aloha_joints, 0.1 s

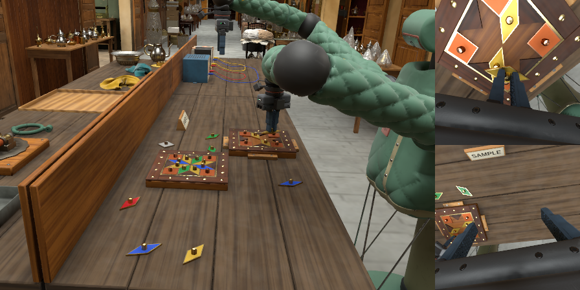R joints 146 61 -124 99 -64 102 -147, 686 -470 1131, 0 0 -100, 0 -100 0, 110. L joints 112 14 -97 118 -72 80 -148, 521 -155 900, 0 1 -100, -93 -36 0, 11. Torso joints 450. Base. Camera 812 1147 1318, -7 -93 -35, -100 7 3
[1.949, 0.247, -1.687, 2.054, -1.259, 1.393, -2.588, 0.10, 2.540, 1.066, -2.171, 1.729, -1.113, 1.778, -2.568, 1.00, 0.450, 0.000, 0.000, 0.000]

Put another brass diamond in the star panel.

[1.929, 0.185, -1.689, 2.017, -1.277, 1.375, -2.626, 0.00, 2.539, 1.066, -2.171, 1.730, -1.113, 1.777, -2.566, 1.00, 0.451, 0.000, 0.000, 0.000]
